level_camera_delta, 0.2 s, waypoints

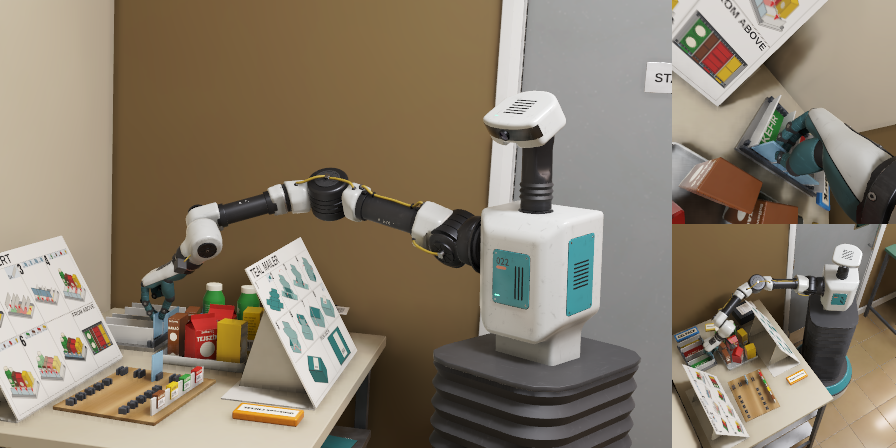R -388 532 2080, -2 98 21, -98 -6 19, 0, tips 14 40 123, 24 53 124, 7 54 125, -10 43 56, -22 42 51. Base. Camera 1470, 1 14 99, 100 -5 0

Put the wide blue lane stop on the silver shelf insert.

R500510500500500500500t501517493i498491496m499491495r500500500l500500500 B500500500
